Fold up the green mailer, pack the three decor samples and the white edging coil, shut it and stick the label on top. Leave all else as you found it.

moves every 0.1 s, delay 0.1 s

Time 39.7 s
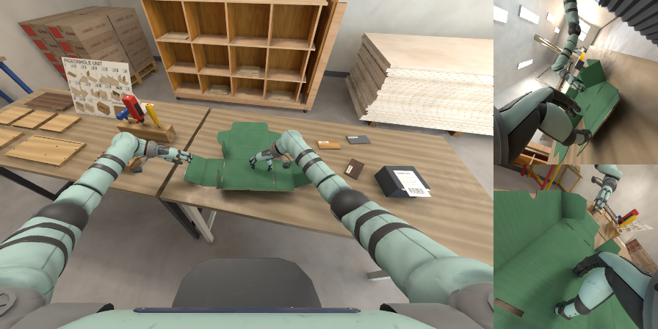C551 R516650362499600501402499521059t513502604i517573605m503574605e567600293 L436635358537589525407538503034t512484604i517437606m503438605e397593280 E500549

L517513501t500498500i500502500m500501500
L516506500t500495500i500506500m500505500
L512502500
L507500500t500495500i500506500m500505500
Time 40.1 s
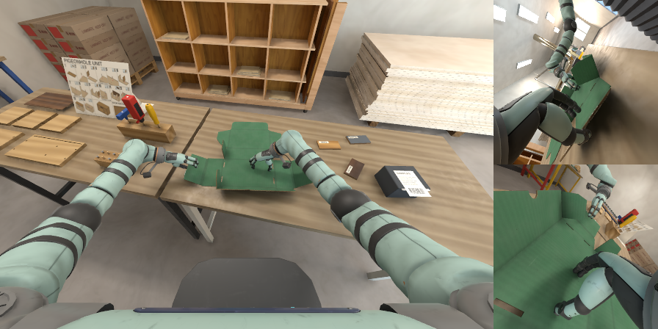C551 R516650362499600501402499521059t513502604i517573605m503574605e567600293 L441643358537589525407538503031t512483604i517439606m504439605e402597281 E500549

L503499500t500496500i500506500m500505500
L501498501t500501500i500506500m500505500
L501498501i500506500m500505500
L501498501i500506500m500505500
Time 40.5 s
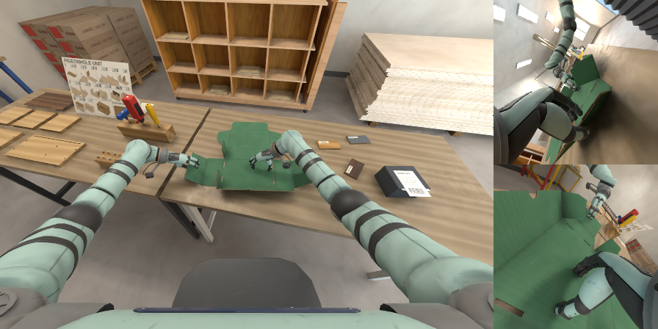C551 R516650362499600501402499521059t513502604i517573605m503574605e567600293 L442643358537589525407537503020t512479605i517447606m504446605e402597281 E500549

L501498501i500506500m500505500
L501498501i500507500m500505500
L501498501i500506499m500505500
Li500505499m500505500
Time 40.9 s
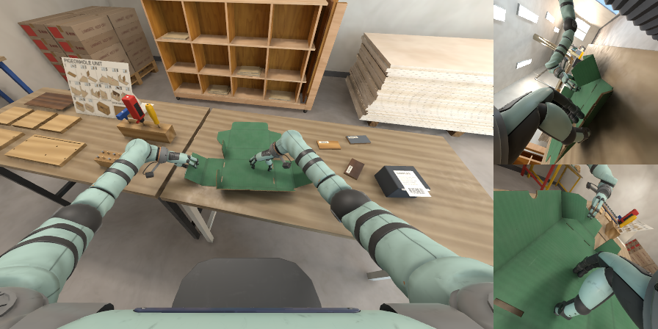C551 R516650362499600501402499521059t513502604i517573605m503574605e567600293 L443642358537589525407538503016t512481605i517454606m504451605e402597281 E500549

L502498500m500505500
Lt501493499i500503499m500501499
L501499501t501487497i499507497m500501498
L501499501t502481495i499511495m500503497
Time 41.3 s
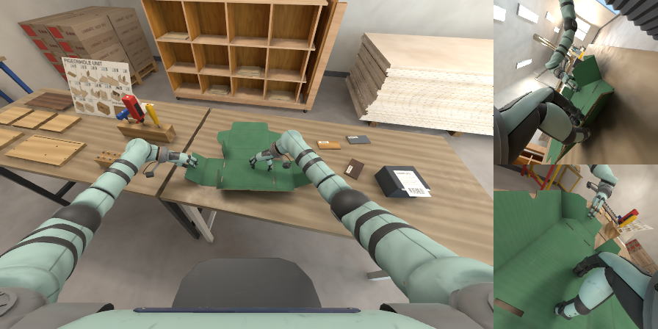C551 R516650362499600501402499521059t513502604i517573605m503574605e567600293 L443641358537589525407538503008t512479604i517459605m504457605e401597281 E500549

Lt502482495i499510495
Li499511495m500504499
Li498512494
Li497514494m500503500
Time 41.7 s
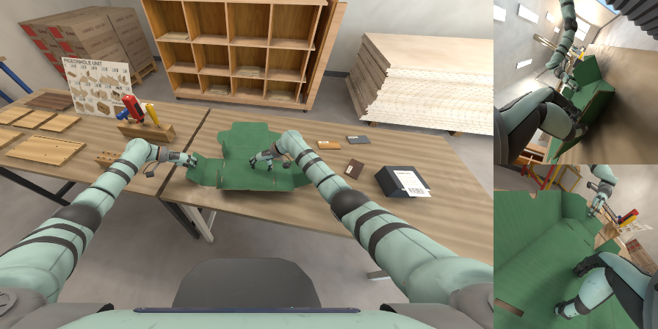C551 R516650362499600501402499521059t513502604i517573605m503574605e567600293 L443641358537589525407538503000t513472603i518460604m504460602e401597281 E500549

Lt501485495i497514493
L500499500
L506489500500500506500
L513477500500500512500
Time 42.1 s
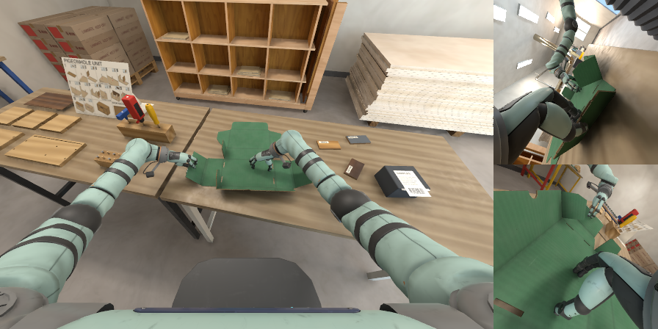C551 R516650362499600501402499521059t513502604i517573605m503574605e567600293 L444641358536590525407537503000t513473604i518461604m503461603e400596280 E500549

L519473499501500517500
L523474499501500519500
L526477500500500519500
L529480500500500520500m501502499
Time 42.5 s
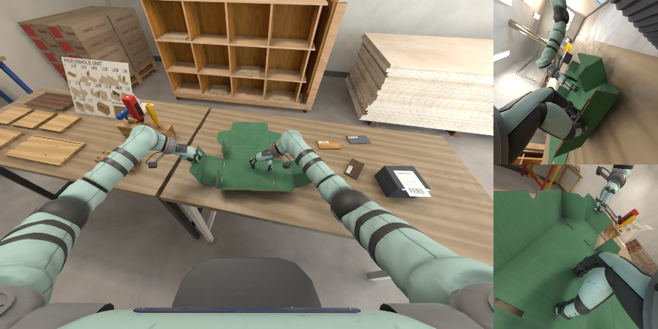C551 R516650362499600501402499521059t513502604i517573605m503574605e567600293 L451630357512596526401511503000t513472604i518462604m503461603e397588284 E500549

L531483499501500520500
L532486499501500519500
L534490499500500518500
L534495499500500517500t502485495m500503498
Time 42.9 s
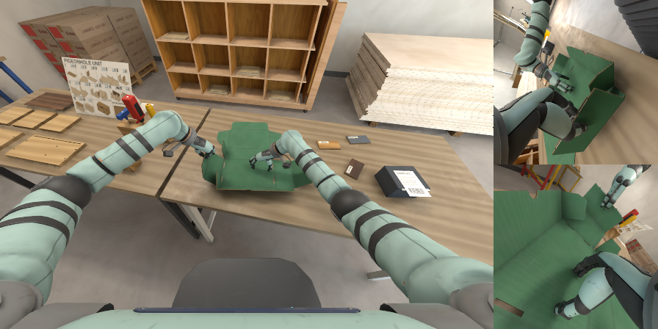C551 R516650362499600501402499521059t513502604i517573605m503574605e567600293 L462624357486595527401484503000t513472604i518462604m504461604e401581292 E500549

L535498499500500517500
L534500499500500516500
L523501500500500510500
Lt502488496i498510495
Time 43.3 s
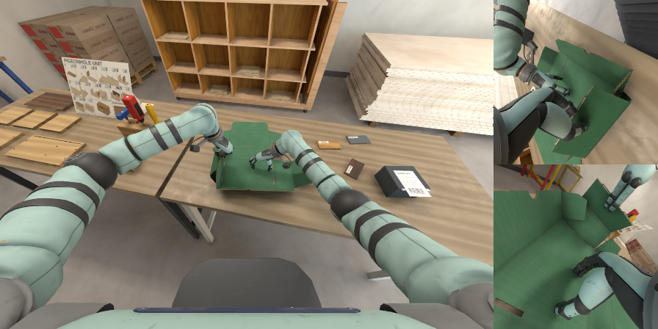C551 R516650362499600501402499521059t513502604i517573605m503574605e567600293 L476623357461588528409459503000t512472603i518462604m504460604e416575303 E500549

R501512498 L494499500499501495500t501495499i499504498m500502499
L484498501499500488500t500501500i501500500m500499500
L479498501499500484500i501499500
L478499501499500484500t500502500i500499501m500498500
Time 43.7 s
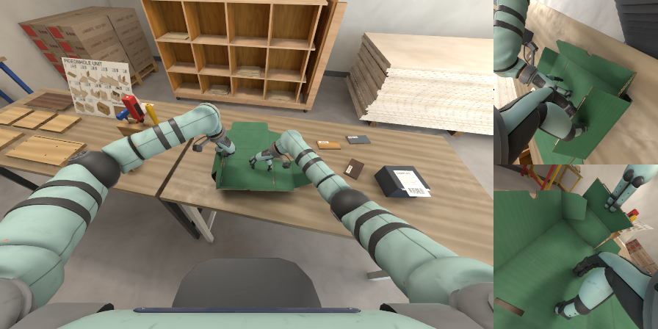C551 R516650362499600501402499521059t513502604i517573605m503575605e566600293 L476622357466590527407464503000t512473604i518461604m504459604e414576302 E500549

L479500502499500485500t500502500i500498501m500497500
L480501502499500485500t501504500i500495501m500494500
L479502502500500486500t501511500i500485500m500487500
L479503502500500487500t501517500i500480500m500485501
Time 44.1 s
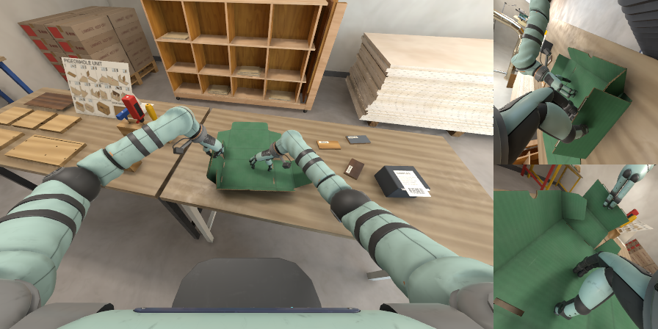C551 R516650362499600501402499521059t513502604i517573605m503574605e567600293 L467623357488596526401486504006t512476604i519458606m504456604e404581294 E500549

L480503502499500487500t501517500i499482500m499485501
L480503502499500488500t500509500i499488499
L487502502500500492500t500501500
L496501501500500497500t500496500
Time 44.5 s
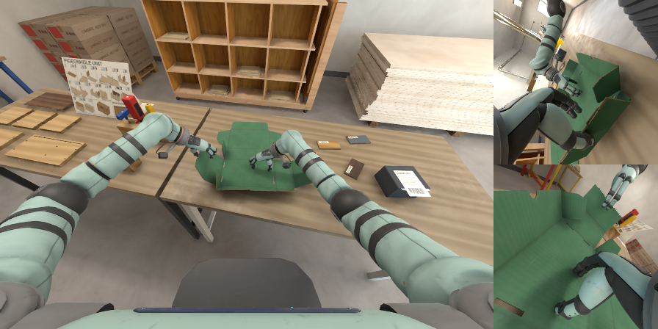C551 R516650362499600501402499521059t513502604i517573605m503574605e567600293 L459624357507596526400506504041t513493604i518439606m504439605e398585287 E500549

hold
Lt500497500
Lt500497500
hold
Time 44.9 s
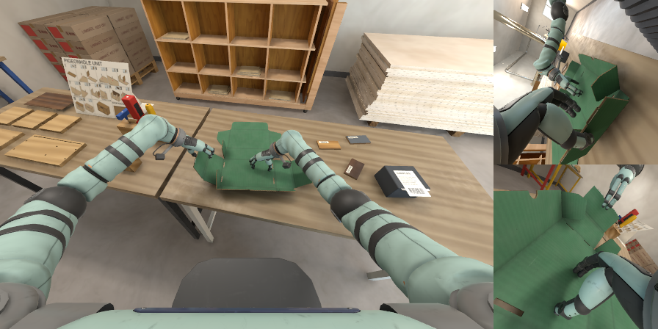C551 R516650362499600501402499521059t513502604i517573605m503574605e567600293 L458624357509596526400509504040t513490604i518437605m504438605e397586286 E500549

Lt500498501
Lt500498501
L501500500
hold
